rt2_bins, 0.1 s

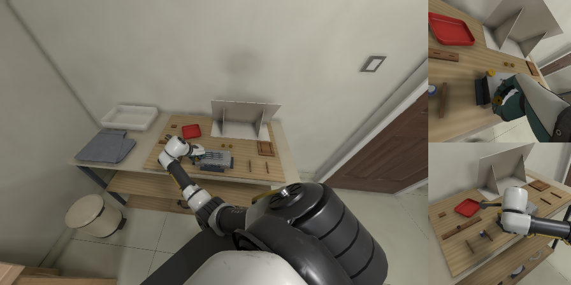R 501 -288 80, -1 1 -100, 13 -99 -1, 15, tips 17 33 124, 24 62 125, 6 63 125, -10 40 63, -21 39 57. Base. Head -39 45. Camera 59 -53 719, 54 -44 -72, -63 -78 0

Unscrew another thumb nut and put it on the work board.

0 128 128 128 128 128 167 255 128 129 128 128 128 128 128 128 128 128 128 127 128 128 127 128 128 128 128 128
